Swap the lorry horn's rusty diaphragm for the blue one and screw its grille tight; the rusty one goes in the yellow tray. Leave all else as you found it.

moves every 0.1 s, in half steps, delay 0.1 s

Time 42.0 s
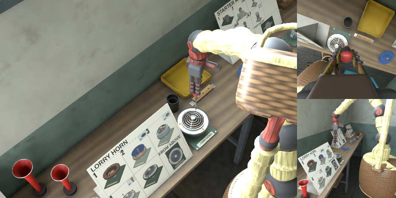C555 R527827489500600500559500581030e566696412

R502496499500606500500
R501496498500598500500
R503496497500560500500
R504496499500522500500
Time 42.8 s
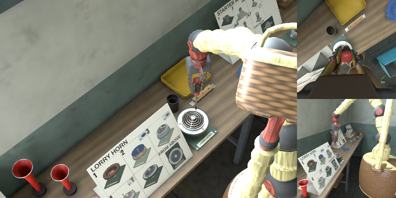C555 R527827489500600500599500517030e566697412

hold
R504500499
R504498499
hold
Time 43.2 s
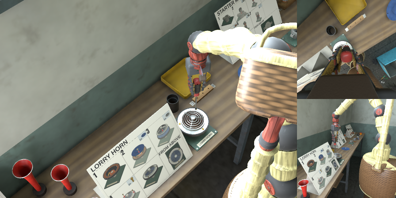C555 R526828489500600500599500517030e566697413

R503498497500494500500
R501498498500456500500
R501498498500416500500
R504498499500396500500
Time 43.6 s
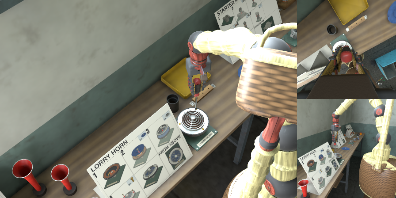C555 R526828489500600500592500538030e566697413

R504498499500392500500
R504498499500392500500
R502498499500394500500
R502498499500394500500
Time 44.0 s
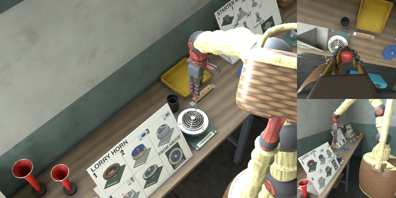C555 R527828489499600500537500593030e566697413

R502498499502392499500
R502498499502392499500
R502498499502392499500
R502498499502392499500
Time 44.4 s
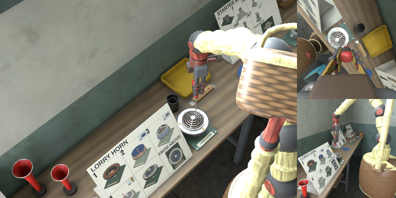C555 R527828489500600500459500591030e566697413

R504498499502392499500
R504500499502392499500
R504500499502392499500
R502500499502392499500
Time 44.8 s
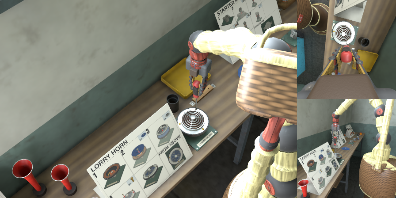C555 R527828489500600499406500534030e566697413

R502498499502400499500
R502494499502442499500
R504488499502494501500
R504486499502548501500
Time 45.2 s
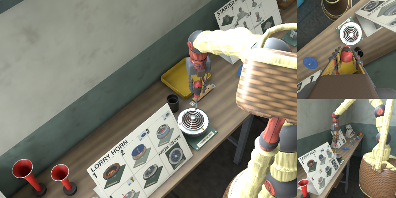C555 R526828489500600499402500479030e566697413

R502488499502586501500
R501496498500604500500
R502498499498606501500
R504498499498604501500
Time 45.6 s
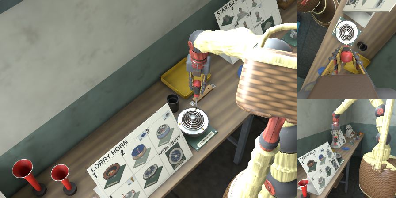C555 R527826489500600501405500532030e566697412

R504496499500604500500
R504496499500606500500
R501496498501606502500
R501496498501606502500
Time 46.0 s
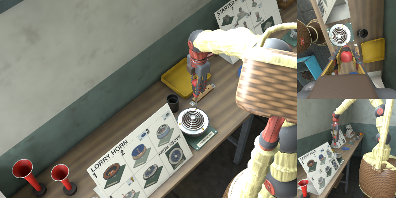C555 R527826489500600500465500594030e567697412

R504496499500606500500
R504496499500606500500
R502496499500606500500
R502496499501606502500
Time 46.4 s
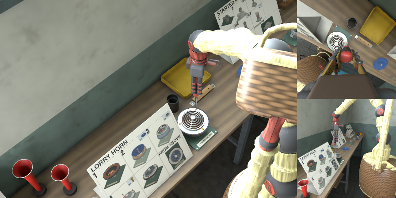C555 R527826489500600500542500591030e566697412

R504496499501604502500
R504496499499604502500
R502496499498598501500
R502496499500562500500
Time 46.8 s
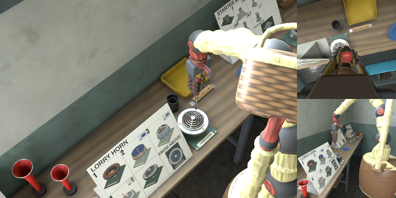C555 R527826489500600500594500535030e566697412

R501496498500524500500
R503496497
hold
hold
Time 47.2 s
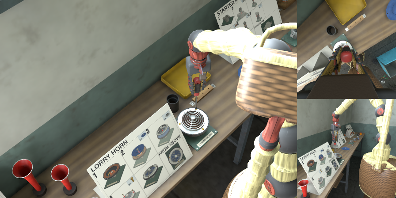C555 R527826489500600500599500517030e566697412

R502502499
R502506501
hold
R504500499
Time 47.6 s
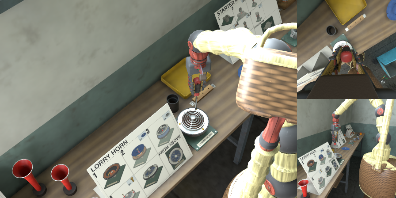C555 R527828489500600499599500517030e566698413

R504498499502500501500
hold
hold
R502498499502456499500
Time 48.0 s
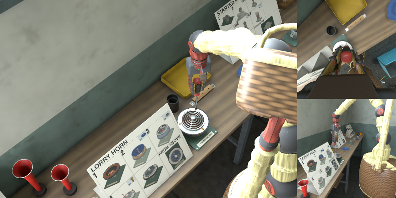C555 R527828489500600500599500517030e566698413

R502498499502410499500
R503498497502394499500
R504498499502394499500
R504498499502392499500
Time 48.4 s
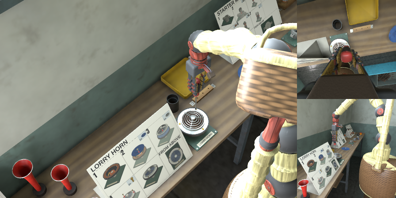C555 R527828489500600500570500571030e566698412

R504498499502392499500
R502498499502392499500
R502498499502392499500
R502498499504392499500
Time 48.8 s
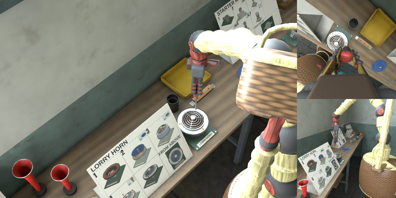C555 R527828489499600499497501600030e566698413

R504498499504392499500
R504498499502394499500
R504498499502394499500
R502500499504392499500
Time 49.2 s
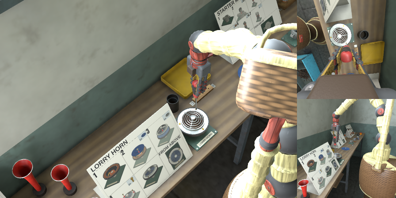C555 R527828489499600499427500568030e566698412

R502500499504392499500
R502500499504392499500
R502498499502400499500
R504494499502442499500
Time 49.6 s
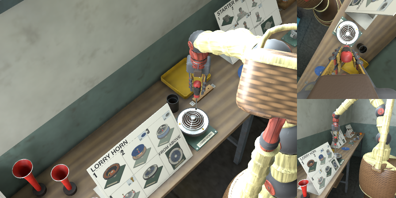C555 R527828489500600499400500495030e566698412

R504488499502494501500
R504486499502548501500
R502490499502588499500
R501496498500604500500
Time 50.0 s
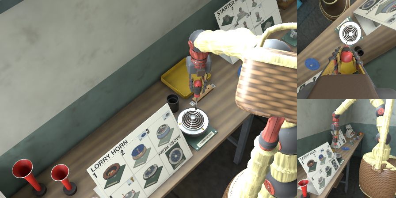C555 R527826489500600500400500503030e567698411

R502498499500604500500
R504496499500604500500
R504496499501606502500
R501496498501606502500
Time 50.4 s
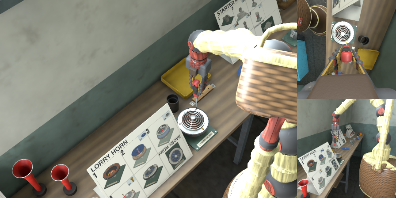C555 R527826489500600500431500573030e567698411

R503496497498606501500
R502496499498606501500
R502496501500606500500
R504496499500604500500
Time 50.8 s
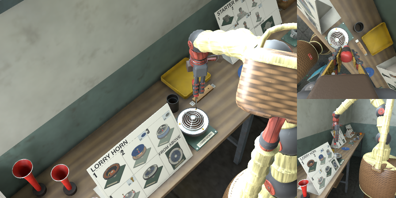C555 R527826489500600500504500600030e567698411

R503496497501604502500
R503496497501606502500
R503496497501606502500
R502496499500606500500
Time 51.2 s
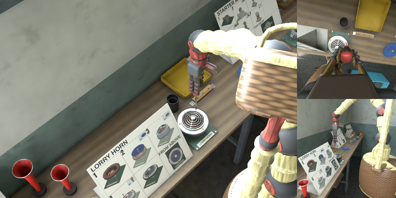C555 R527826489500600500573500568030e567698411

R502496499498598501500
R504498499498562501500
R504498499501522502500
R503496497
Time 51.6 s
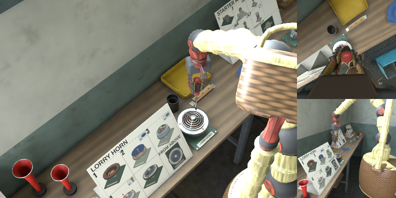C555 R527827489500600500598500518030e567698411

R503494497500500500500
hold
hold
R502502499
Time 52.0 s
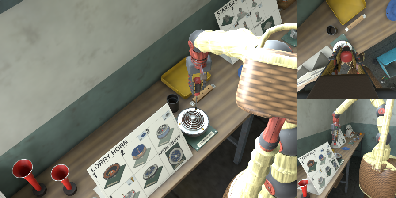C555 R527826489500600500598500517030e567698411

R502506501
R504504499
R504500499
hold
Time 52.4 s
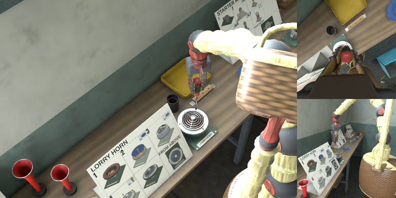C555 R527828489500600500598500518030e567698412

hold
R502498499502456499500
R502498499502412499500
R504498499502394499500
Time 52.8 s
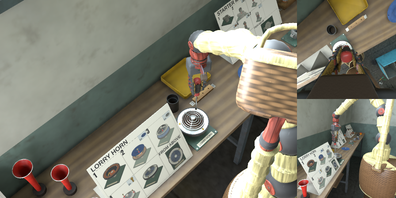C555 R527828489500600500592500539030e566699412

R504498499502394499500
R504498499502392499500
R502498499502392499500
R502498499501392498500
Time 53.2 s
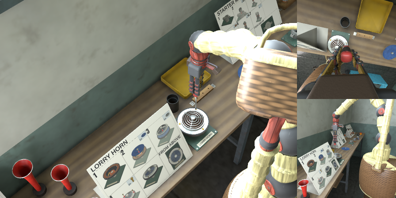C555 R527827489499600500537500593030e567699412

R502498499501392498500
R504500499502394499500
R504500499502394499500
R504500499502392499500
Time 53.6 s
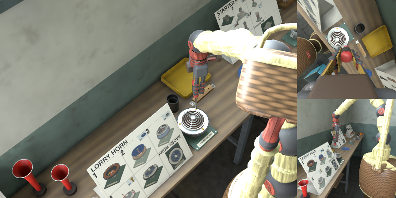C555 R527827489499600499459500591030e567699412

R504500499502392499500
R504500499504392499500
R501500498504392499500
R502500499504392499500
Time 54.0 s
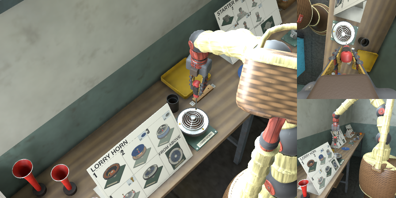C555 R527827489499600499410500543030e567699412

R502498499502402499500
R504494501502444499500
R504488499502494499500
R504486499502548501500
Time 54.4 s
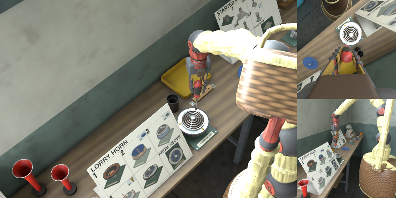C555 R527827489500600499402500480030e567699412

R502490499502586501500
R503496497500602500500
R501496498500604500500
R502496499500606500500
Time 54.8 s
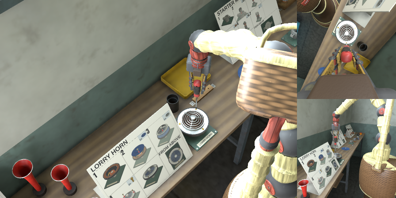C555 R527826489500600500409500541030e567698411

R502496499500606500500
R504498499501606502500
R504498499501606502500
R504496499499606502500
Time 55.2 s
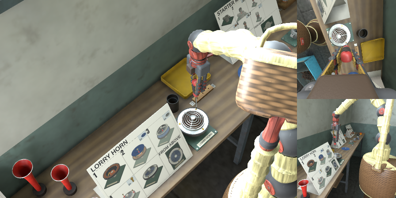C555 R527826489500600501465499594030e567698411

R502496499498604501500
R503496497498604501500
R503496497500606500500
R503496497500606500500
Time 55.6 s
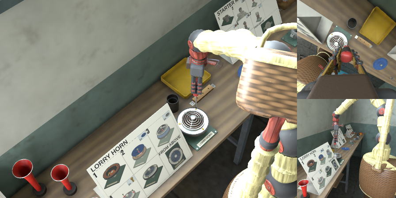C555 R527826489500600500541500591030e567698411

R501496498500606500500
R502496499501606502500
R504498499501598502500
R504498499501562502500
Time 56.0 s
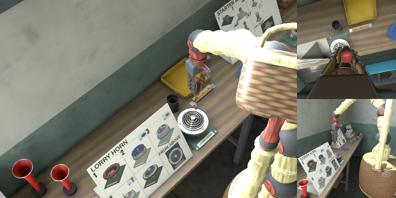C555 R526826489500600500594500535030e567699411

hold
R504494499500504500500
hold
hold
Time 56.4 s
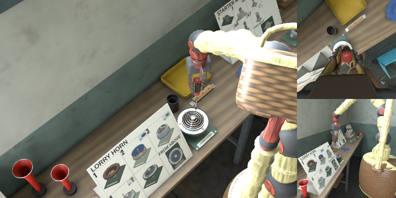C555 R527826489500600500599500517030e567699411

R501502498
R501506498
R503504497
hold
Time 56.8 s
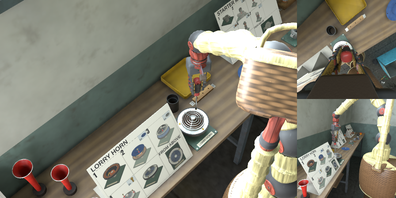C555 R527827489500600500599500517030e567699411

hold
R502498499500456500500
R502498499500412500500
R502498499500394500500
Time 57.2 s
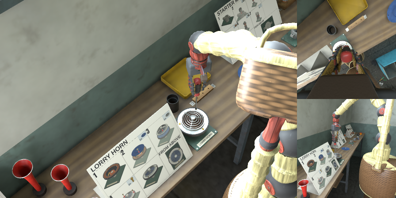C555 R527827489500600500592500538030e567699411

R503498497500392500500
R503498497500392500500
R503498497502392499500
R502498499499392498500
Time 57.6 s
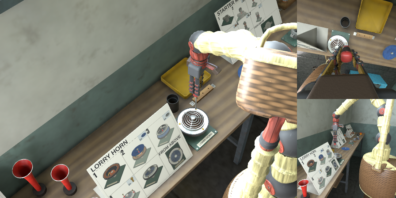C555 R527827488499600500537500593030e567699411

R502498499499394498500
R502500499499394498500
R504500499502392499500
R504500499502392499500
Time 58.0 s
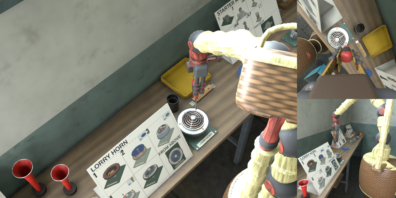C555 R526827489500600500459500591030e567699411

R504500499502392499500
R502500499502392499500
R502500499502392499500
R502500499502392499500
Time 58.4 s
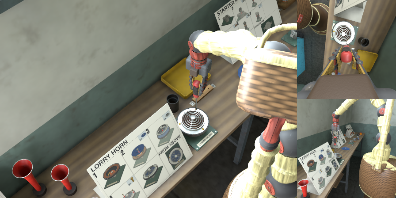C555 R527827489500600499410500543030e567699412

R504498499502402499500
R504494499502444501500
R504488499502494501500
R502486499502548499500
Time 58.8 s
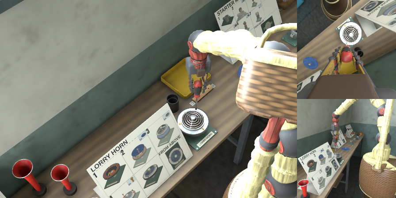C555 R527827489500600499402500480030e567699411

R502490499502586499500
R503496497501602502500
R504498499501604502500
R504496499500606500500
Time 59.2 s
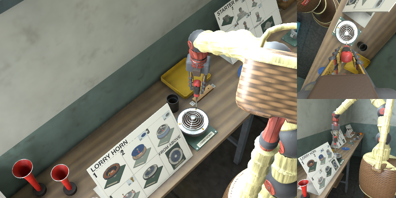C555 R527826489500600500409499541030e567699410

R502496499498606501500
R501496498498606501500
R504498499500606500500
R504498499500604500500
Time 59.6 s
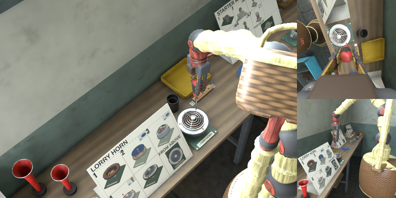C555 R527826489500600500465500594030e567699411

R502496499501604502500
R502496499501606502500
R503496497500606500500
R503496497500606500500
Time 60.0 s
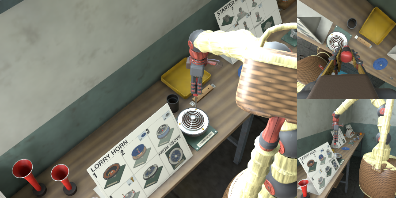C555 R527826489500600500542500591030e567699410

R502496499500606500500
R504496499499606502500
R504496499501598502500
R504496499501562502500
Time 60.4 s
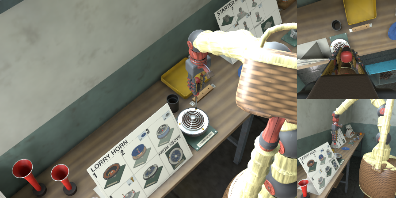C555 R527826489500600500594500535030e567699410

R501496498500522500500
hold
R502496499500500500500
R504498499
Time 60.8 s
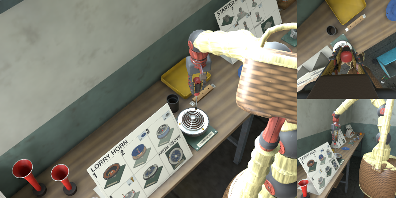C555 R526826489500600500598500517030e567699411

R504502499
R504506499
hold
hold
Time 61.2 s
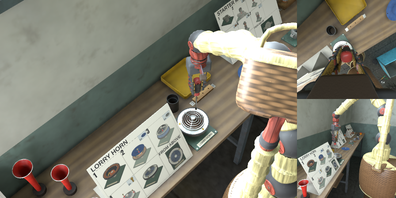C555 R527827489500600500599500517030e567699411

R501498498502456499500
R501498498502412499500
R504498499500394500500
R504498499500392500500
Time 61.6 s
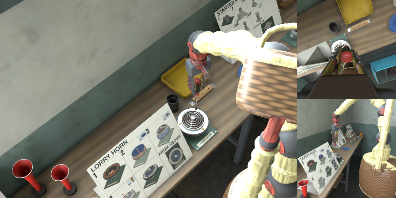C555 R526827489500600500588500547030e567699411

R504498499500392500500
R502498499502392499500
R502498499502394499500
R502498499501394498500
